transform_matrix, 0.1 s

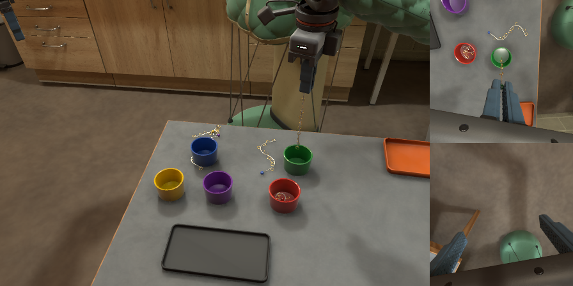R 886 50 253, 0 0 -100, 0 -100 0, 110. L 440 654 233, 0 0 -100, -86 -50 0, 6. Camera 861 1087 634, -33 -66 -68, -87 50 -7
right matrix: 1.000 0.001 -0.002 0.886 0.001 -1.000 -0.002 0.050 -0.002 0.002 -1.000 0.253; gripper: 0.110
left matrix: 0.504 -0.864 -0.001 0.440 -0.864 -0.504 -0.005 0.654 0.004 0.003 -1.000 0.233; gripper: 0.006

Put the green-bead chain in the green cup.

right matrix: 1.000 0.000 -0.002 0.886 0.000 -1.000 -0.002 0.050 -0.002 0.002 -1.000 0.253
left matrix: 0.504 -0.864 0.000 0.440 -0.864 -0.504 -0.005 0.654 0.004 0.002 -1.000 0.225; gripper: 0.000
